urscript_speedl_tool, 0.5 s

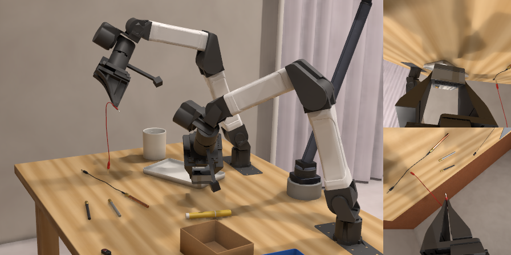R -210 407 1736, -30 73 -62, 35 -52 -78, 4. L 37 583 1624, -9 71 70, -99 -1 -11, 56. Camera 658, 0 26 96, 100 -2 0

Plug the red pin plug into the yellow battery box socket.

speedl(in_tool([0.101, 0.038, -0.034, -0.24, 0.13, -1.21]), a=5) # right
rq_move(255) # right
speedl(in_tool([0.007, 0.034, -0.011, -0.12, -0.05, -0.13]), a=5) # left
rq_move(100) # left
